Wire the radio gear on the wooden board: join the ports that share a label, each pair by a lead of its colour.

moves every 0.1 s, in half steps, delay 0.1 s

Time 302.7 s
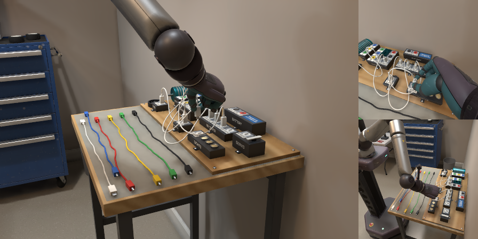C520 R513563454477581554592501539001t515536625i516559626m507545563r490544556l478542551e449463446

R503534512t502515495i502485495
Rt502512496i502488496
hold
R498500500i502487496
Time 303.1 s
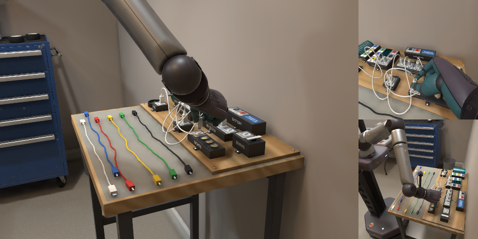C520 R514568456475578558592500539002t515536625i515559626m507545563r490544556l478542551e451467445

hold
hold
hold
hold
R498498500
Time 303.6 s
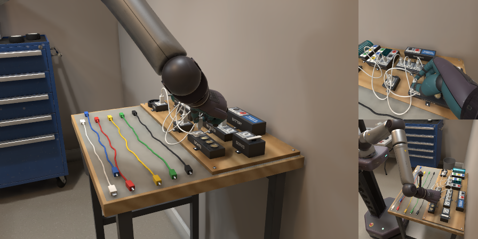C520 R514568457475578558592500539002t515536625i515560626m507545563r490544556l478542551e451467446

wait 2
R498504500504500494500
R496508500505500488500
R496512498505500488500
R498512498
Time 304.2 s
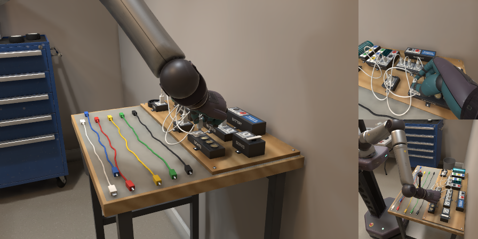C520 R514569457478578559592496539002t515536625i515560626m507545563r490544556l478542551e451467445

R498510498502500496500
hold
hold
hold
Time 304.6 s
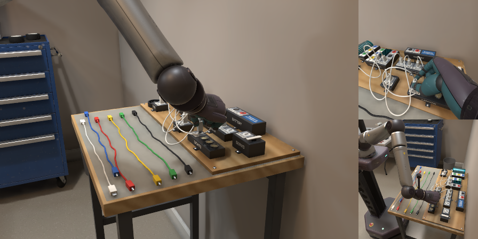C520 R514571457480578560592493539002t515536625i515560626m507545563r490544556l478542551e452469444

R496502496500504498500e500504506
R496504492502508496500
R496506494502500496500
R498506496502488496500t502515495i503484494
R498508498502488496500t502518494i503481493
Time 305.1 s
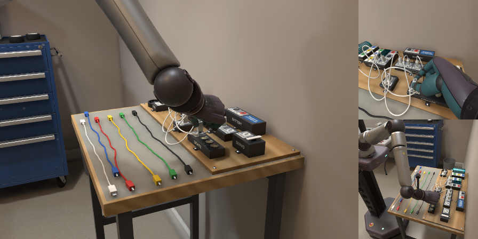C520 R514571456483577561593492537002t516536624i515560626m507545563r490544556l478542551e452469444

R496510498502494494500t502520493i503479492
R494512498504492492500t502523491i504478491
R494514500505486492500t502525490i505475490
R494514500504494494500t502526489i505474488
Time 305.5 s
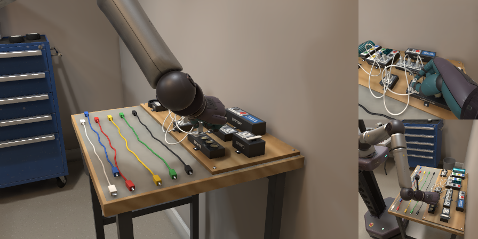C520 R514572456482577561590488541001t516536625i516559626m507545563r490544556l478542551e453471443

R494514500502506496500
R494512500500508498500t501525490
R496510502500498500500
hold
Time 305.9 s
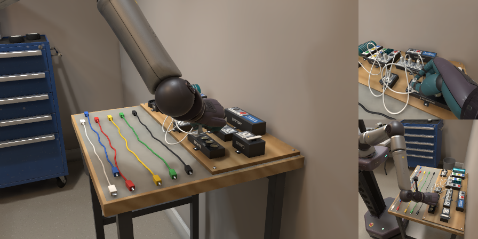C520 R514573456485577562590484542001t517536624i516559626m507545563r490544556l478542551e453472442

hold
hold
R494508502498498500500
Rt499525490
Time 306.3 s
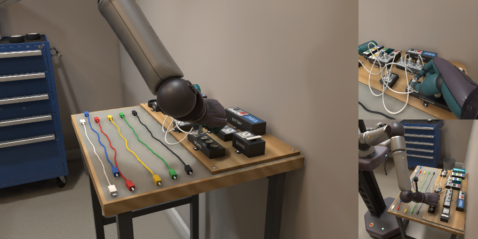C520 R514573456483577562588484544001t518537624i516559626m507545563r490544556l478542551e454473441

hold
R494510504502498500500
R494514506504496498500
hold
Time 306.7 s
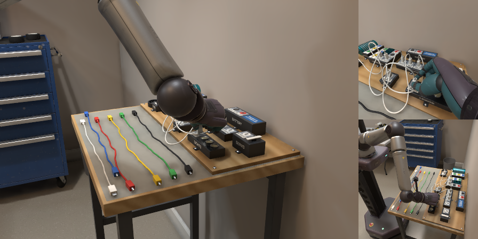C520 R514573456483577562588484544000t517537624i516559626m507545563r490544556l478542551e454473441

R498514500
R498510498498504506500
R498500500491514517500
R498496502487518521500t498512496i502486496
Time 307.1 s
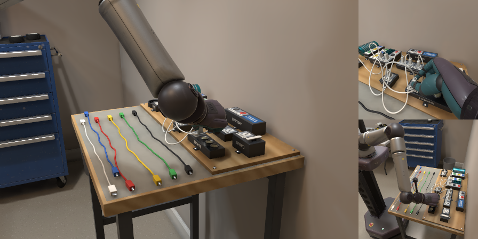C520 R514573455482576563588484544000t518537624i516559626m507545563r490544556l478542551e454474440

Rt500501500i499500500
Rt501498500i500502500
Rt502496500i500504500
Rt500493499i500506499m500500502r500499502l500499501
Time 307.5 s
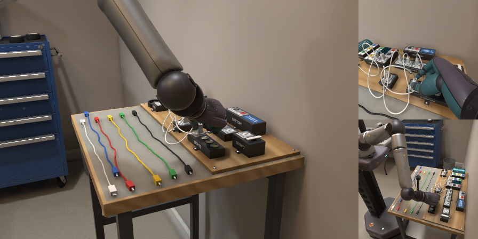C520 R514573456480577560592493539004t517535625i516562626m507545563r490544556l478542551e453471444

Rt498494499i499504499m500498506r500498506l501497503
Rt498497500i499501499m500499504r500499504l500499504
Rt498499500m500499507r500497504l500499503
R500490494r500499504l500501504
